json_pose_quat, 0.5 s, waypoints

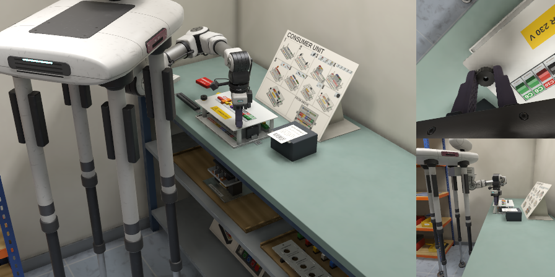R 316 -349 94, -1 0 -100, 93 37 0, 24. Base. Camera -1425 -893 1077, 81 31 -50, 34 -94 -3
{"arm": {"position": [0.316, -0.349, 0.094], "rotation": [0.003, -0.559, -0.829, 0.001], "gripper": 0.024}, "base": [0.000, 0.000, 0.000]}

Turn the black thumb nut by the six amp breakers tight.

{"arm": {"position": [0.318, -0.350, 0.094], "rotation": [-0.002, -0.827, -0.561, 0.002], "gripper": 0.039}}
